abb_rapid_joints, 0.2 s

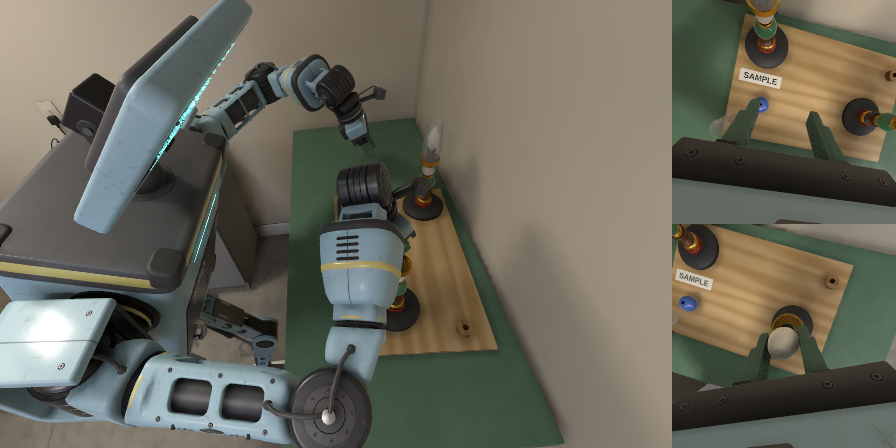R joints 107 15 -68 99 -111 96 49, 522 7 1072, 34 19 -92, 48 -88 -1, 33. L joints 118 66 -79 118 -100 87 51, 505 325 1075, 41 -1 -91, -1 -100 0, 58. Torso joints 439. Base. Camera 419 -413 1598, -3 68 -74, 100 -4 -8
T_ROB_R: MoveAbsJ [107.3,15.4,-67.8,99.0,-110.7,96.3,49.1], vmax, fine, tool0;
T_ROB_R: g_MoveTo 33.1;
T_ROB_L: MoveAbsJ [117.9,66.4,-79.5,117.7,-100.1,86.8,50.5], vmax, fine, tool0;
T_ROB_L: g_MoveTo 58.4;
Set_torso [439.2];
Set_base [0.0,0.0,0.0];

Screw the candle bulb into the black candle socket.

T_ROB_R: MoveAbsJ [107.0,14.7,-68.3,97.4,-111.5,95.4,48.1], vmax, fine, tool0;
T_ROB_R: g_MoveTo 27.1;
